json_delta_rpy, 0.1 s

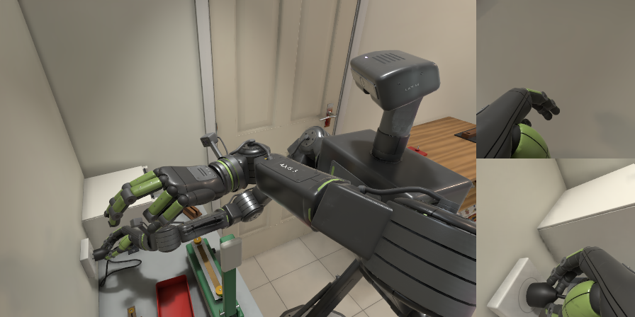R 714 -290 149, 88 7 -47, 8 -100 1, 17, tips 10 31 125, 23 66 125, 6 59 125, -10 40 64, -21 39 58. L 561 47 531, 81 14 -57, -50 -36 -79, 70, tips 15 -4 124, 24 -89 125, 7 -89 125, -10 -40 66, -21 -39 59. Base. Camera 514 379 814, -29 -81 -51, -94 34 -1

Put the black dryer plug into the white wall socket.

{"right": {"position": {"x": -2.3, "y": -0.5, "z": 0.1}, "grip": 0.02, "thumb": {"thumb_x": -0.1, "thumb_y": 2.0, "thumb_z": -0.8}, "index": {"index_x": 0.4, "index_y": -1.4, "index_z": -0.2}, "little": {"little_x": -0.2, "little_y": 0.6, "little_z": -1.1}}, "left": {"position": {"x": 0.5, "y": -0.1, "z": -0.2}, "grip": 0.72}}
